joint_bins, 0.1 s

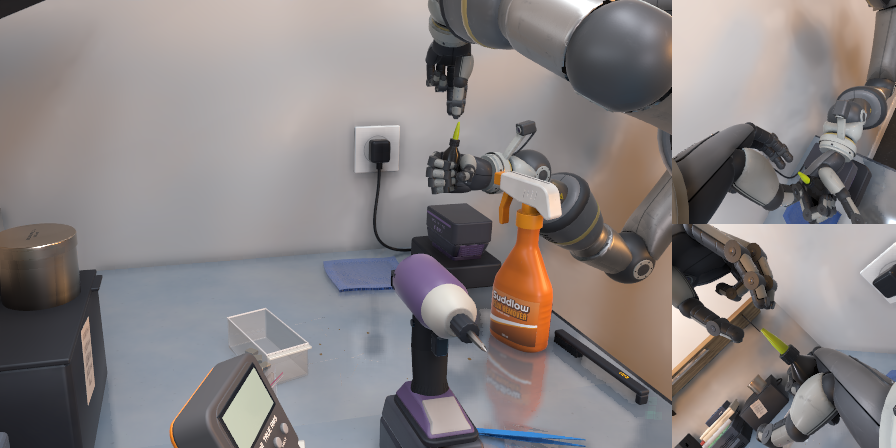R joints 57 -11 -47 110 -164 37 -95, 581 273 204, -9 100 3, 99 8 9, 15, tips 13 4 104, 17 32 58, 5 30 57, -7 27 54, -18 27 52. L joints -9 111 67 114 127 -69 -23, 581 217 288, 0 0 -100, -40 92 0, 26, tips 13 -20 105, 20 -58 105, 6 -59 106, -9 -33 56, -18 -32 50. Torso joints 117. Camera 229 1131 413, 50 -81 -30, -85 -52 0

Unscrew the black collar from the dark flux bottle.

128 128 128 128 128 128 128 53 128 128 128 128 128 128 128 128 128 128 128 128 128 128 128 120 137 131 114 145 110 86 82 128 128 128 128 128 128 128 128 128 128 128 128 128 128 128 128
